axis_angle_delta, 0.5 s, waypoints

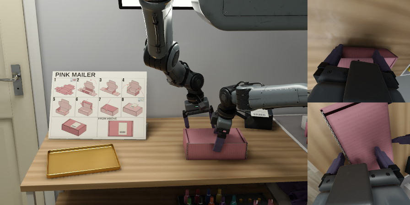R 404 -13 70, 30 12 -94, 94 -21 27, 94. L 532 31 69, 6 -20 -98, -7 -98 19, 93. Base. Camera -871 299 655, 95 -5 -32, -5 -100 0

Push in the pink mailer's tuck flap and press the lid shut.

right position: 0.7 -1.2 3.3; rotation: -0.11 -0.90 0.42 1.5; gripper: 8.6
left position: 0.0 0.1 2.3; rotation: 0.08 -0.80 -0.59 0.7; gripper: 9.1
